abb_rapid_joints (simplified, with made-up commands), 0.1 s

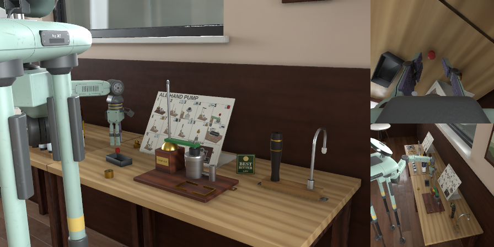R joints -41 99 95 83 80 86 48, 812 0 59, 0 0 -100, 100 2 0, 47. Torso joints 608. Base. Camera -782 -620 522, 96 18 -23, 18 -98 -2
MoveAbsJ [-41.1,99.4,95.1,82.5,80.0,86.3,48.1], v10, fine, tool0;
g_MoveTo 46.8;
Set_torso [608.5];
Set_base [0.0,0.0,0.0];

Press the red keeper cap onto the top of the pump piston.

MoveAbsJ [-41.5,97.9,96.4,83.3,81.3,84.6,47.8], v150, fine, tool0;
Set_base [-0.2,-0.1,0.0];
